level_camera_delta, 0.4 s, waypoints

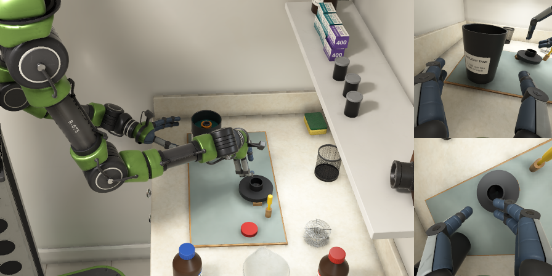R 139 1190 1269, 33 92 20, -19 27 -94, 36, tips 0 -27 146, 12 26 147, -12 26 147. L -89 1205 1431, 96 22 18, 18 0 -98, 126, tips 0 75 145, 12 -74 147, -12 -74 147. Base. Camera 1304, 0 65 76, 100 -1 0

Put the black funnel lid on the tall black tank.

R516517477503501494500t500500500i500500500m500500500 L499501501500500501500t500500501i500500500m500500500 B500500500
